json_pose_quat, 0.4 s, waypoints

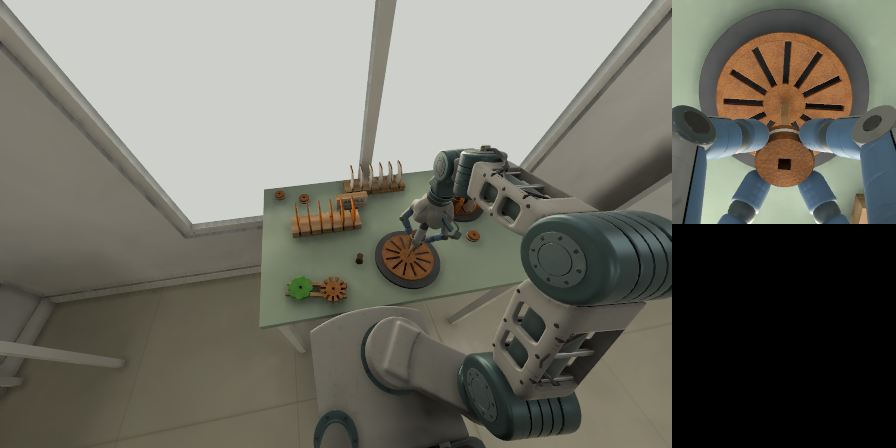R 348 -174 157, 0 0 -100, 67 74 0, 38, tips 0 -28 157, 29 0 157, 0 29 157, -28 0 157. Base. Camera 13 150 726, 59 -11 -80, -18 -98 0
{"arm": {"position": [0.348, -0.174, 0.157], "rotation": [0.000, -0.362, -0.932, -0.001], "gripper": 0.038, "thumb": [0.000, -0.028, 0.157], "index": [0.029, 0.000, 0.157], "middle": [0.000, 0.029, 0.157], "ring": [-0.028, 0.000, 0.157]}, "base": [0.000, 0.000, 0.000]}

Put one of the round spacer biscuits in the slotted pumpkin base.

{"arm": {"position": [0.349, -0.174, 0.092], "rotation": [-0.001, -0.362, -0.932, -0.001], "gripper": 0.023, "thumb": [0.000, -0.019, 0.153], "index": [0.015, 0.000, 0.151], "middle": [0.000, 0.014, 0.151], "ring": [-0.013, 0.000, 0.151]}}
